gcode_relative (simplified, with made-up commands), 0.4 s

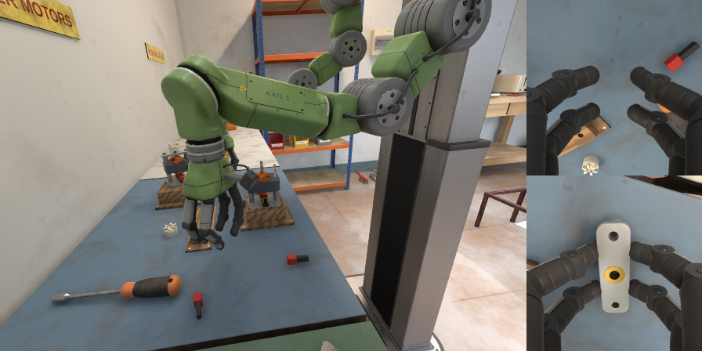R 498 -263 850, 0 0 -100, -96 -28 0, 20, tips 18 -18 146, 18 18 146, -18 18 145, -18 -18 145. L 486 251 915, 0 -2 -100, 61 79 -2, 24, tips 18 20 147, 18 -20 146, -18 -20 147, -18 20 146. Base. Camera 433 631 1174, -9 -92 -37, -99 12 -6

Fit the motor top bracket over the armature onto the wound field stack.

T1 G91 G1 X0.0 Y0.0 Z0.0 A0.0 B0.0 C0.0 S5.4
T2 G91 G1 X34.1 Y63.3 Z-36.9 A0.5 B0.6 C-33.4 S24.7
